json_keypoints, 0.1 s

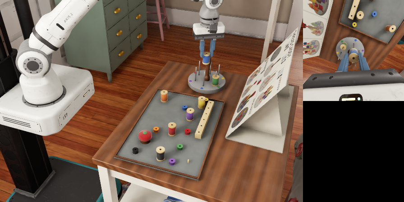R 603 343 955, -1 0 -100, -89 -46 0, 27. Base. Camera 841 -811 1595, -31 74 -60, 93 36 -3
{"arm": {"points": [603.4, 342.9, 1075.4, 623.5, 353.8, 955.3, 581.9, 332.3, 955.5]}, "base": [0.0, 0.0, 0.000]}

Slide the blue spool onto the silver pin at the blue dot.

{"arm": {"points": [602.5, 345.3, 1063.3, 620.0, 354.9, 943.2, 583.7, 336.1, 943.4]}, "base": [-0.1, 0.0, 0.000]}
